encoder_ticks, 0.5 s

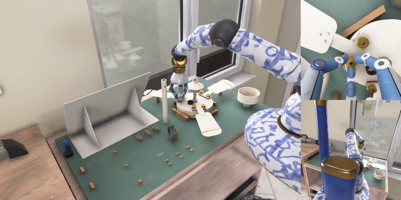R joints -33 58 -39 78 40 58 138, 611 101 104, 1 0 -100, -89 -46 -1, 16, tips 0 -15 146, 15 7 146, -13 9 146. Torso joints 570. Base. Camera -175 802 733, 72 -47 -52, -58 -81 -8
1668,2711,1600,2935,2503,2703,3624,16,0,-15,146,15,7,146,-13,9,146,570,0,0,2048

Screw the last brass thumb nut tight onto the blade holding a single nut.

1654,2725,1569,2929,2531,2723,3785,23,0,-19,145,17,9,145,-16,9,146,570,0,0,2048
